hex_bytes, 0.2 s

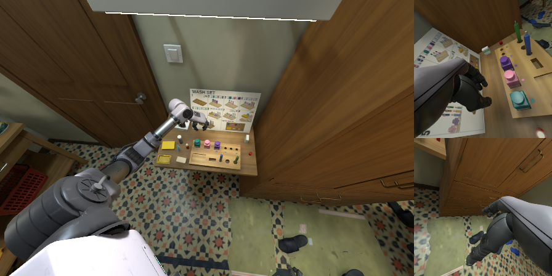R 310 772 -224, 0 100 0, 71 0 70, 96, tips 15 -12 123, 26 105 124, 5 106 125, -16 106 122, -40 102 103. L -41 715 480, 0 100 0, -99 0 -17, 25, tips 15 -26 125, 22 -67 126, 5 -67 125, -11 -40 66, -27 -38 60. Base. Head 45 60. Camera 856, 0 87 50, 100 0 0

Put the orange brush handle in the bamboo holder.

80080080080080080000080080080080080080080080080080080080080080080070F8A87A27FF7F7489BBB800800800800800800800800800800800800800800800800800800800800
